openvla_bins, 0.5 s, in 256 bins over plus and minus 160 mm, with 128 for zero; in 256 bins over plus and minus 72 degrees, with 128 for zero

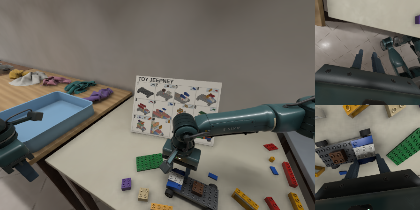R 76 236 452, 1 84 54, -90 -22 37, 47. L -350 184 344, 0 85 53, 89 24 -39, 26. Base. Camera 488, 0 -85 -53

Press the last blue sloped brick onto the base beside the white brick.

128 126 127 128 128 128 144 128 128 128 128 128 128 60 128 128 128
